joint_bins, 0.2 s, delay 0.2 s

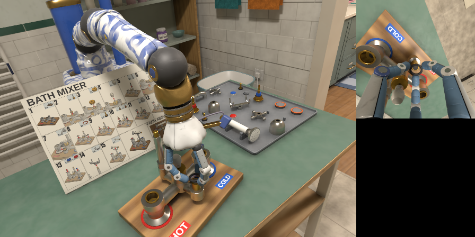R joints 8 71 20 36 -21 65 65, 753 -17 112, 17 0 -98, 49 -87 9, 29, tips 0 -22 147, 20 12 147, -19 11 147. Torso joints 595. Base. Camera 1072 -220 498, -74 43 -52, 56 82 -13

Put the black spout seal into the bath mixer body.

128 129 128 127 128 127 128 48 128 128 128 128 128 128 128 128 128 128 128 128 128
